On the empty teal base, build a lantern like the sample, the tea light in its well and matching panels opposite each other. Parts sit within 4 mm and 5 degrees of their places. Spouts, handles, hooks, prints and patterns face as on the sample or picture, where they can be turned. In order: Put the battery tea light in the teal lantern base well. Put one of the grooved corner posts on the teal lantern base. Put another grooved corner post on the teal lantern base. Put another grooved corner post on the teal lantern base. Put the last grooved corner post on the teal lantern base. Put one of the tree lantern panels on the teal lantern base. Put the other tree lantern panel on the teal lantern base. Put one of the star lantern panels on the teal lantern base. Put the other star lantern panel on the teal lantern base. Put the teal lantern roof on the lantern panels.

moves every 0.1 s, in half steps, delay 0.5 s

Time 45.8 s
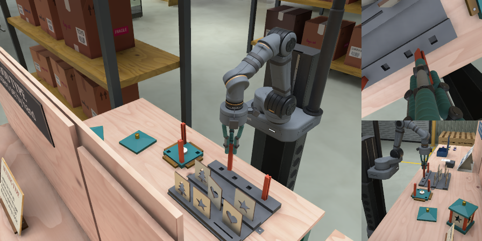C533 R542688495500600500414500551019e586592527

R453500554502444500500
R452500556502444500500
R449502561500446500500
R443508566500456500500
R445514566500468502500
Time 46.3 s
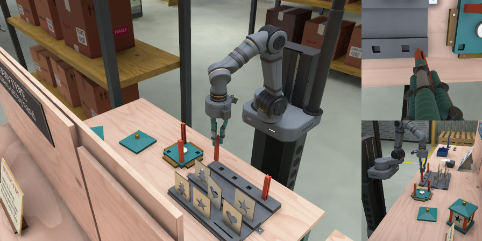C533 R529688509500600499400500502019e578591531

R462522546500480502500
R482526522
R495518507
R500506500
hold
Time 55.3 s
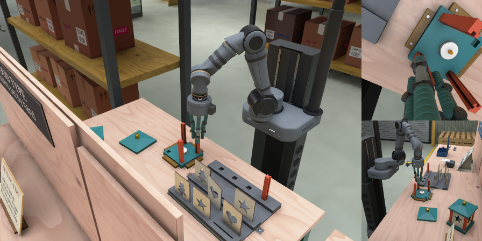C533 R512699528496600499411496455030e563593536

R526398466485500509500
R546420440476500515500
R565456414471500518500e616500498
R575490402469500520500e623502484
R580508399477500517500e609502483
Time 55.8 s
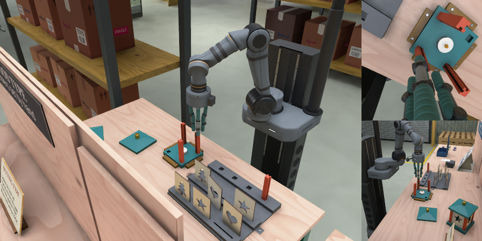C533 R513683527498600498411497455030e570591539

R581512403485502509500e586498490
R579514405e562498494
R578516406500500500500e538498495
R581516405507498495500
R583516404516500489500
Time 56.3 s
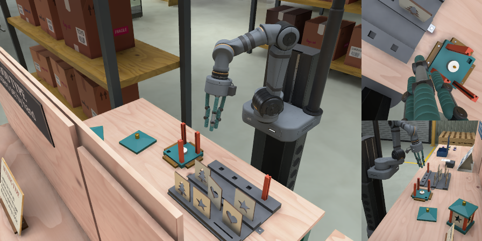C533 R530673506482595475413473459030e599590538

R582518407525500483500
R580518409530500478500
R579522411526500479500
R572526419519500484500
R552530443508500490500
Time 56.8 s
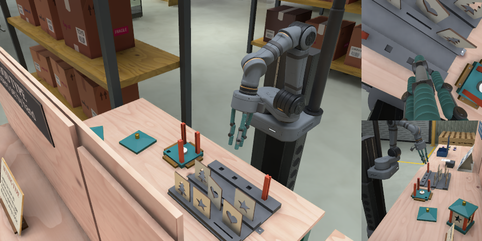C533 R552677481485597479412477458030e606590533

R530530468501500496500
R512520488
hold
R498500500
hold
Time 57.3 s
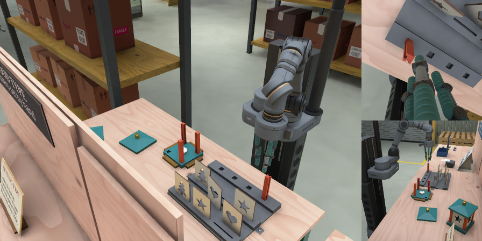C533 R572684459499600501410500456030e598597510

hold
hold
R498500500
hold
hold
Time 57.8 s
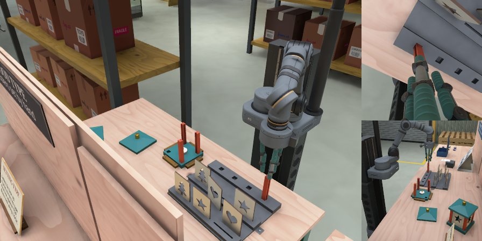C533 R574686458500600500410500456030e598598509

hold
R502526500
R504552497500498500500
R504558497
R502548500500500500477
R502528502
hold
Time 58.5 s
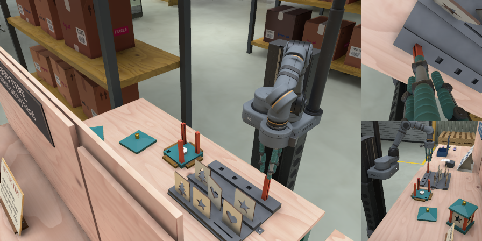C533 R573687457500600500410500456030e598598509

hold
hold
R500480500
R496460503
R484452521e505488526
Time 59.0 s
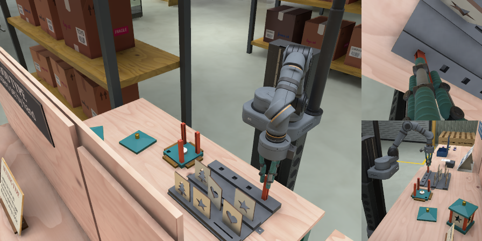C533 R574698457500600500410500455020e597600505

R470456545
R451466573
R435480594
R428488603
R427490606
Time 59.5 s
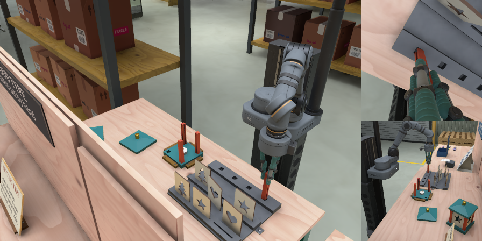C533 R573693458500600500411500455019e598599507

R426490604
R422492601
R414492594502502498500
R407492589
R399492581
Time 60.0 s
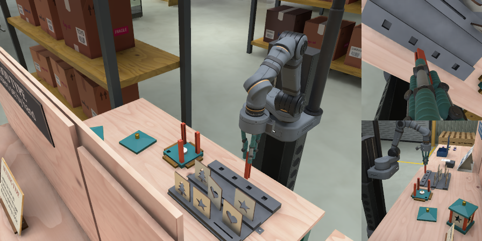C533 R556686483500600499411499455019e595593523

R396492575
R391490566e422514505
R387490558
R386492553
R383492547500502502500
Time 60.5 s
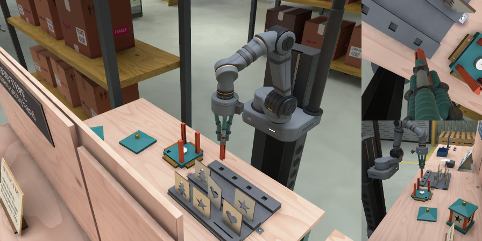C533 R535683505501600499410500456019e587592529

R380496545
R384506545
R403532537
R428556526
R460558512499500504500
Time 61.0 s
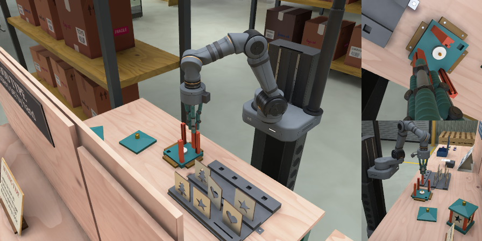C533 R501681523501600500410501456019e557597532

R486546503
R502524498
hold
hold
R500502500
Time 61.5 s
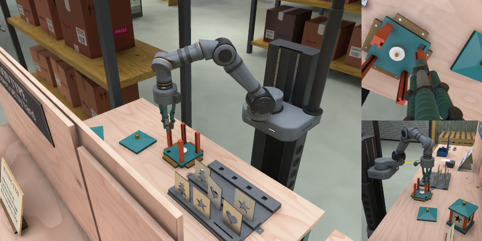C533 R478690531501600500410501457019e535606537

hold
hold
R500504498500502500500
R500508498500506500500
R502514498
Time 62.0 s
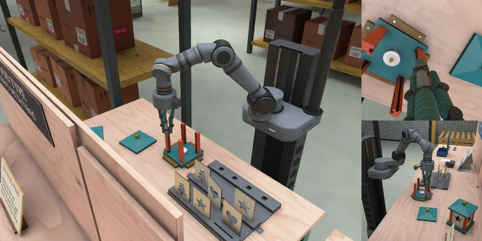C533 R478693531500600500410500457019e535606536

R502516500
R500510500
R500504500
hold
hold
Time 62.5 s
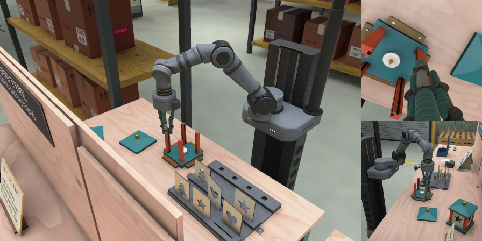C533 R478695531500600500409500459019e535607536

R500512500
R500520500
R500528500
R500532500
R500538500
R500542500
R498540500
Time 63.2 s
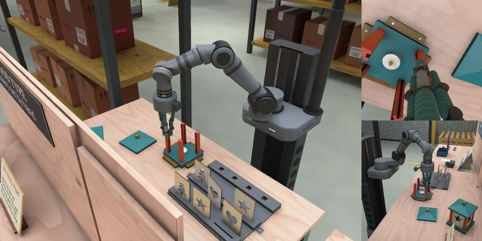C533 R479696531499600500409499459019e535607536

hold
hold
R496524503
R496522503
R494514503497500496500
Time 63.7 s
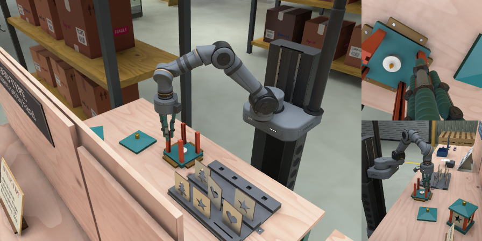C533 R479699531500600499409499460020e534608536

R495504505495500495510
R494502503495500495500
hold
hold
R500496500
R500476502
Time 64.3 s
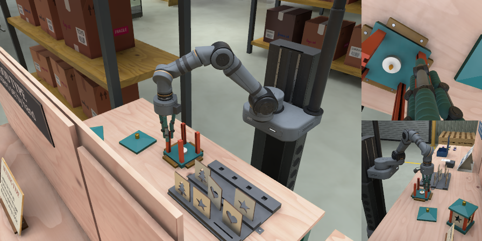C533 R479700531501600498409500459020e533608537

R500452502
R500442500505500503500
R502448500509500504500e522488490
R502468498e515496491
R500490500502500502500
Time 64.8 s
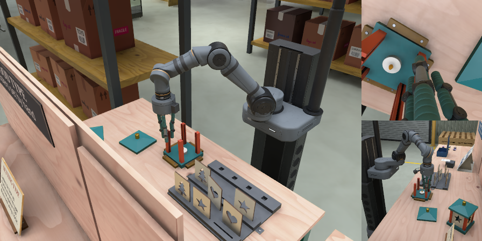C533 R478699531503600496409501459030e533608538

hold
R500502500
hold
hold
hold
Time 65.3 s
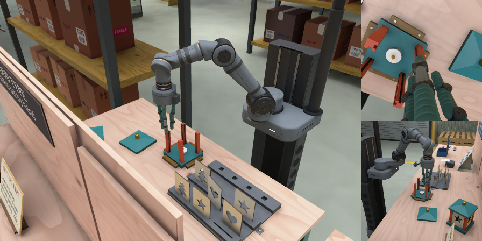C533 R479687531500600500409500459030e536605536

hold
hold
R500500500500500500470
hold
hold
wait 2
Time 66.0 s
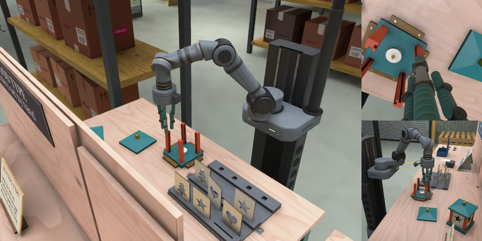C533 R479687531500600500409500459030e536605536

hold
hold
hold
R502506498
R504514497
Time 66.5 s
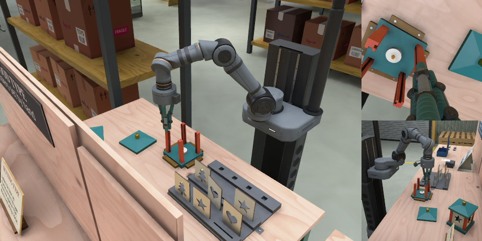C533 R479687531500600500409500459002e536605536

R502522500
R500524500
R500528502
R498538502
R498542500
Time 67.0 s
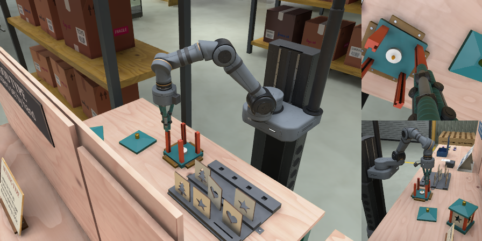C533 R479689531500600500409500459002e537605536

hold
R500536498
hold
hold
R500516498
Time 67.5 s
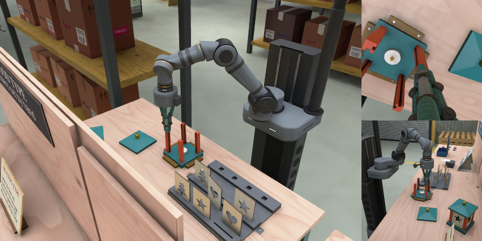C533 R479690531498600500409498459002e536606536

R501496496501500496520
R511480482499502496500
R526466464497506496500
R547470440493516493500
R560484419489528488500
R564496410486538482500
R564500410484544479500
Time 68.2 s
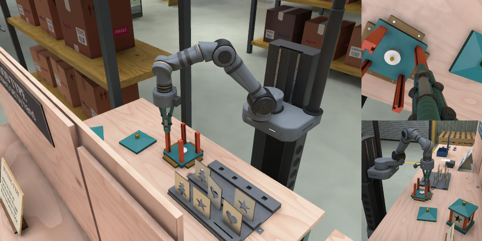C533 R479690531500600500409500460008e537605536

R566500412485544476500e516506479
R566500410487544474500e516510477
R566500410487544474500
R565502412489542474500
R561506415492534477500
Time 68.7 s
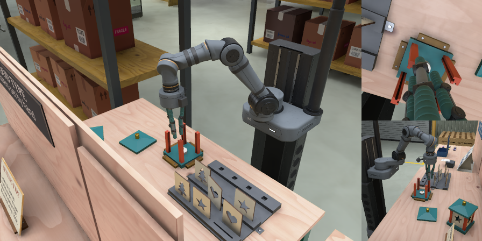C533 R493685512509599490402507482026e544603530

R556512422495524483500
R542520443496512489500
R523524469497504496500
R508518490
R502506498
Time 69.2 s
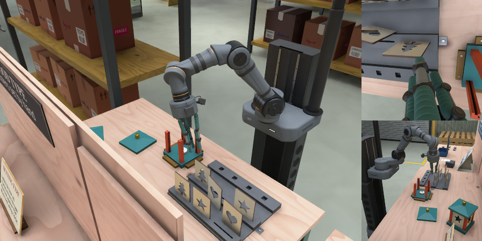C533 R511685488524593472407530519026e549604524

R500500500500500500500
hold
R498504502
R493524507
R492546510
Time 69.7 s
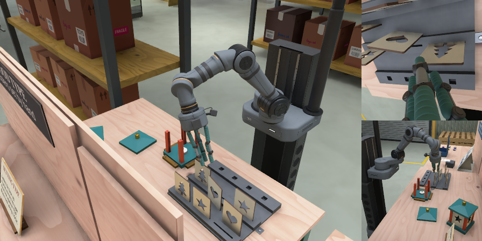C533 R519689477528591468411537526026e551605521

R493552507
R498546502
R500526500
R500510500
hold
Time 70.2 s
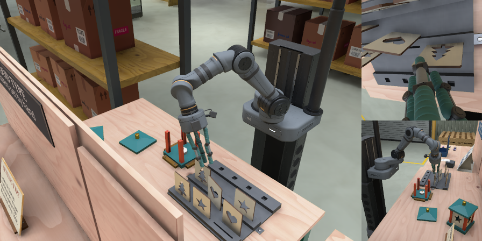C533 R518694479528591468411537526026e549607521

R500500502500502500474
R498498500
hold
hold
hold
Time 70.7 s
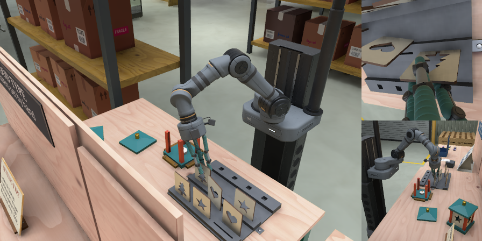C533 R517701479528591468411537526026e547609520

hold
hold
hold
R500482500
R500460500
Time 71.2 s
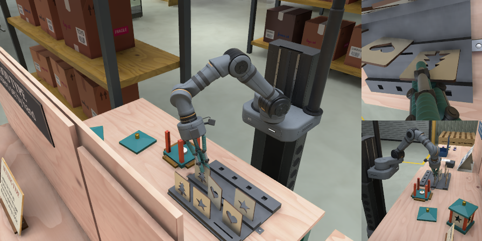C533 R517701479528591468411537527009e547609520

R497432505502506502500
R494412511504514501500
R486408525508530500500
R479418539510544500500e535476524
R475438550511550502500
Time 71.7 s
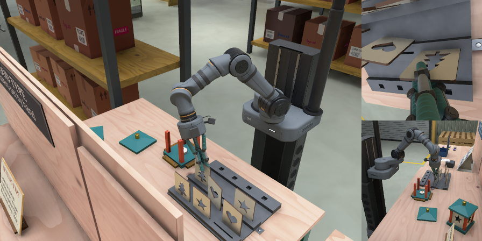C533 R517697479528591468411537527009e548608521

R474456554511552502500
R471470559509552502500
R467476561507552503500
R467480563505552503500
R468480565503554504500
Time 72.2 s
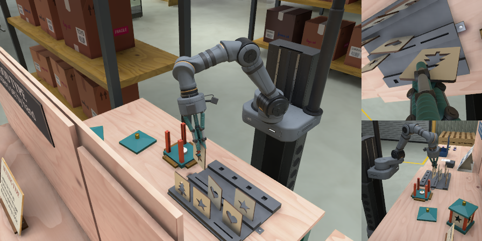C533 R513675487516593468423532555009e558600527

R467480563501554504500
R467480563499554504500
R467482563497552505500
R466480566495552505500
R466480566493552505500
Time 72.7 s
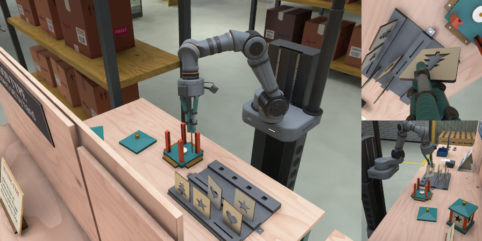C533 R504668503497595469458527587009e565596533

R465482570493550505500
R462490579491544506500
R461502581493534503500
R470520557496520501500
R487532527498508500500
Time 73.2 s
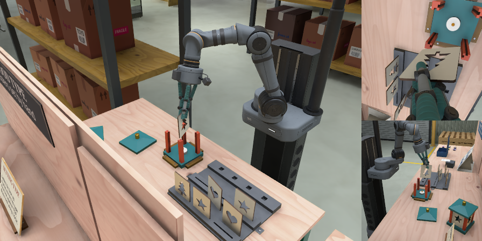C533 R495662521478593470503531595009e570593538

R497524507500502502500
hold
hold
hold
hold
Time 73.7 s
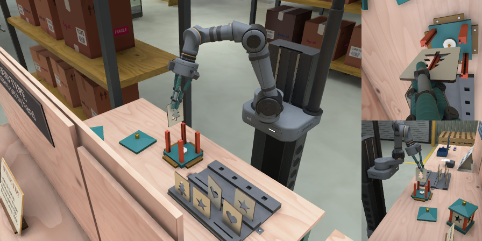C533 R487665537469591472527537589009e567594543

R498504500
R496506503500498500500
R496508503
R498510500
R500512500
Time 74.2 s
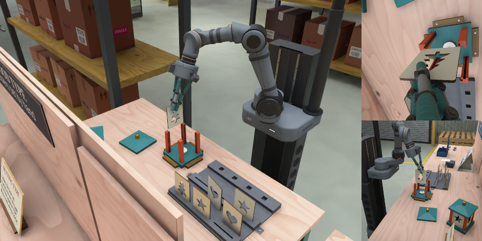C533 R487666537468591472527537589009e567594543

R500512500
R500510500
R500510500
hold
hold
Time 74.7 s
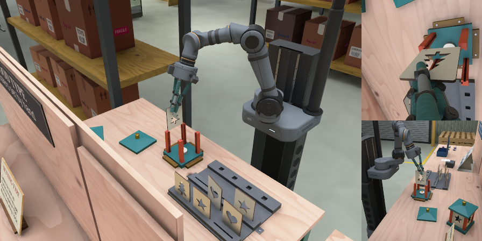C533 R486668537468591472526537589009e566594543

hold
R500516500
R500536500
R500552500
R500560500
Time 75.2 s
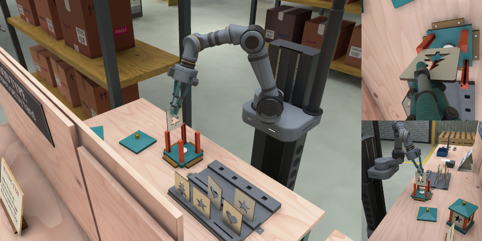C533 R486670537468591472526537589009e566594543

R502564500e489516504
R502562500e489522506
R502560500e485518505
R502556500e483516505
R500546502
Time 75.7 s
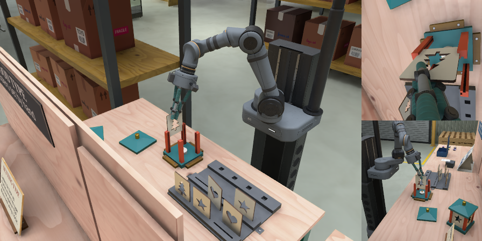C533 R486679537468591472526537589009e564595544

R502528502500500500500
R502512502
hold
R500502500
hold
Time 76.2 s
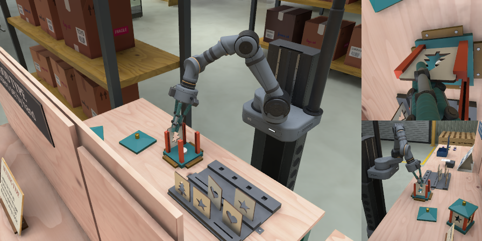C533 R486696537468591472526537589009e560601545

R500502500502500500511
hold
hold
R500502500500500498500
hold
hold
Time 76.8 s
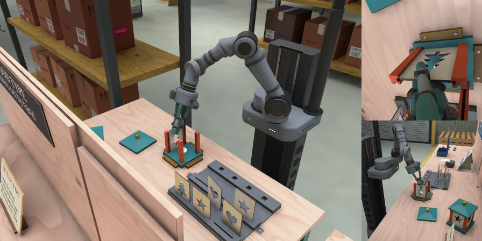C533 R486697538468590472526537589009e560601545

hold
hold
R500496500
R500478500
R500454500500498500506
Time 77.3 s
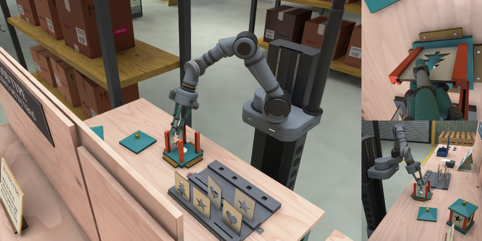C533 R486697538468591472526537589020e559601545

R499422494502494500500
R501402484504488499500
R504410458507474497500
R508432435511460496500
R509466421511450496500
R510494417509446494500
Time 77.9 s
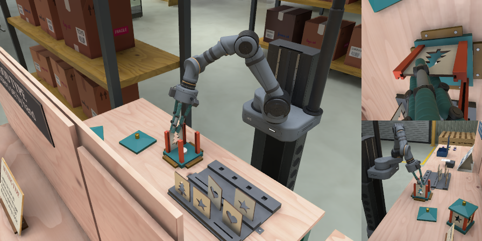C533 R487690537469591472525536590021e562598544

R511510418507446495500
R509514421505446495500
R510516423505446495500
R510516423503446495500
R509516421499446496500
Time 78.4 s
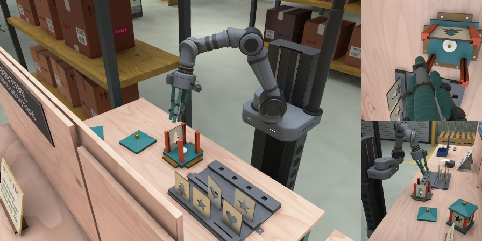C533 R489673523480594472496528596026e560597538

R511516420497446496500
R512516422495448497500
R510514423493448497500
R509514419491448496500
R510518417489450496500
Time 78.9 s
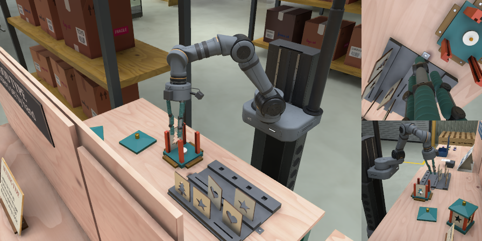C533 R492677501499596472450524584026e549602530

R510524406489456496500
R512530404491466498500
R508534427494480499500e478546457
R504532456496492501500
R501520482496498501500
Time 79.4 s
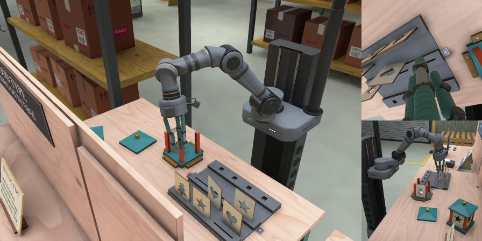C533 R495681480517595472418529549026e536610520

hold
hold
hold
R502524500500502500500
R502548502
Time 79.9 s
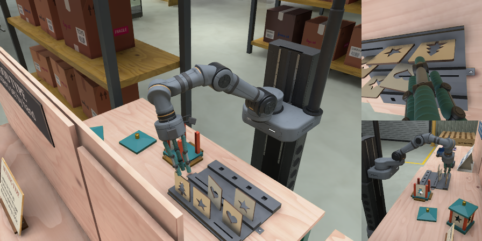C533 R498689462525593473409532527026e530620511

R502554502
R500544500
R498526500
hold
hold
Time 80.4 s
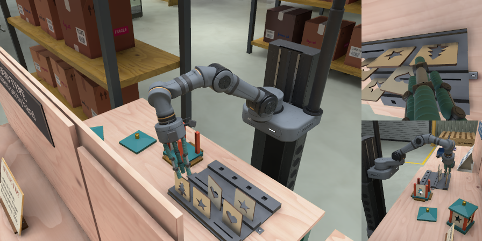C533 R498693461525593472410533528026e530621511

R500500502500500500474
R500500500
hold
hold
hold
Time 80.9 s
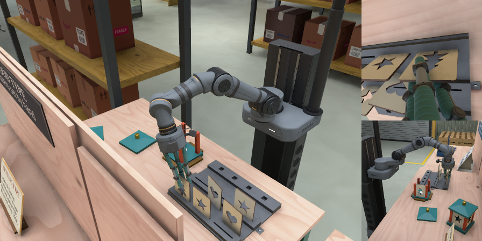C533 R497701461525593472410533528026e530623510

hold
hold
hold
hold
hold
